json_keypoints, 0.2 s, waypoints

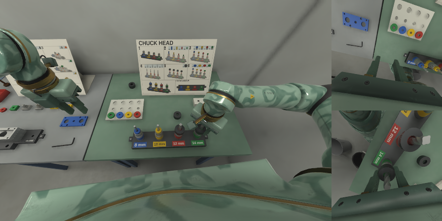R 295 -180 103, 0 0 -100, 77 64 0, 40. L 372 275 217, 0 0 -100, -6 -100 0, 37. Base. Camera 122 -9 542, 54 -7 -84, -12 -99 0
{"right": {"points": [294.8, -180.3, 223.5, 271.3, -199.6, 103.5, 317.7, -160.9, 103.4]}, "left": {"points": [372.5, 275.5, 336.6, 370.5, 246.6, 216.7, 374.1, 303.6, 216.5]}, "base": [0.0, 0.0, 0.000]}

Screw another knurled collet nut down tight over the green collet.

{"right": {"points": [295.1, -180.4, 224.2, 270.5, -188.5, 104.3, 319.2, -172.1, 104.2]}, "left": {"points": [372.6, 275.3, 336.5, 370.6, 246.5, 216.5, 374.2, 303.4, 216.4]}}
